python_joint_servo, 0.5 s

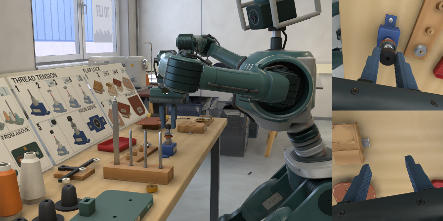R joints 117 40 -94 122 -65 91 -99, 336 -121 156, 0 0 -100, 0 100 0, 55. L joints 101 37 -89 116 102 -93 -23, 376 106 99, 0 -1 -100, 98 -22 0, 24. Torso joints 261. Base. Camera 233 1295 358, 12 -98 -17, -99 -12 -1
right.servo_j([2.047, 0.702, -1.633, 2.129, -1.135, 1.591, -1.722])
right.gripper.move(0.055)
left.servo_j([1.767, 0.644, -1.550, 2.032, 1.776, -1.616, -0.398])
left.gripper.move(0.024)
torso.move(0.261)
base.move(0.000, 0.000, 0.000)

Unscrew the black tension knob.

right.servo_j([2.047, 0.701, -1.633, 2.130, -1.135, 1.590, -1.721])
left.servo_j([1.824, 0.639, -1.615, 2.027, 1.811, -1.579, 0.690])
left.gripper.move(0.000)
